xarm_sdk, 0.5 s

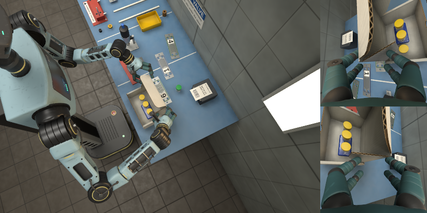R 468 -267 193, 39 56 -73, 87 5 50, 51, tips 18 -34 131, 19 33 131, -19 33 131, -19 -33 131. L 470 -35 193, 38 -56 -73, -87 6 -49, 52, tips 19 35 131, 19 -33 131, -19 -33 131, -19 33 131. Base. Camera 342 -474 1180, 12 25 -96, 90 -43 0
right.set_servo_cartesian([468.3, -266.9, 192.7, 145.9, -28.1, 110.8])
right.set_gripper_position(388)
right.move_thumb(18.3, -34.3, 131.2)
right.move_index(18.6, 33.0, 130.8)
right.move_middle(-18.6, 32.9, 130.7)
right.move_ring(-18.6, -33.2, 130.8)
left.set_servo_cartesian([469.6, -35.4, 192.7, -146.1, -27.8, -111.3])
left.set_gripper_position(398)
left.move_thumb(18.7, 35.1, 131.3)
left.move_index(18.6, -33.4, 131.0)
left.move_middle(-18.6, -33.4, 131.3)
left.move_ring(-18.6, 33.1, 130.9)
base.move(0.0, 0.0, 0.0)

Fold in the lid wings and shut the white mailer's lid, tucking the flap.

right.set_servo_cartesian([472.6, -253.6, 196.4, 146.0, -28.2, 125.7])
right.set_gripper_position(303)
right.move_thumb(18.3, -29.5, 131.2)
right.move_index(18.6, 26.4, 130.9)
right.move_middle(-18.6, 27.0, 130.7)
right.move_ring(-18.6, -27.3, 130.8)
left.set_servo_cartesian([474.3, -48.6, 196.5, -145.8, -27.6, -126.1])
left.set_gripper_position(375)
left.move_thumb(18.7, 32.7, 131.2)
left.move_index(18.6, -32.7, 130.9)
left.move_middle(-18.6, -32.8, 131.2)
left.move_ring(-18.6, 32.9, 130.8)
base.move(-0.1, 0.0, 0.0)
